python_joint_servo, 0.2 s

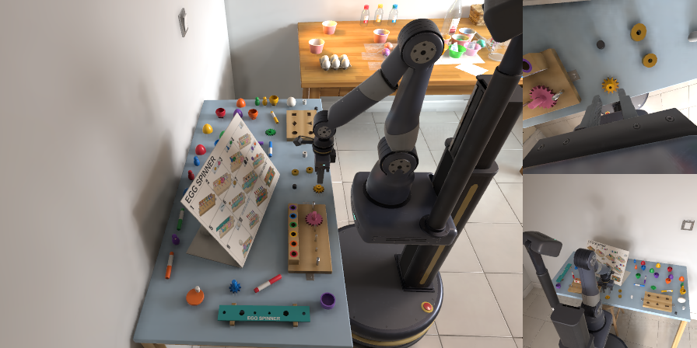R joints 5 8 127 0 44 -4, 296 -19 72, 0 0 -100, -2 -100 0, 32. Torso joints 417. Base. Camera 407 874 957, 8 -71 -70, -100 -6 -5
arm.servo_j([0.088, 0.147, 2.221, 0.006, 0.776, -0.071])
arm.gripper.move(0.032)
torso.move(0.417)
base.move(0.000, 0.000, 0.000)

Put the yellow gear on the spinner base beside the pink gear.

arm.servo_j([0.085, 0.156, 2.223, 0.002, 0.764, -0.065])
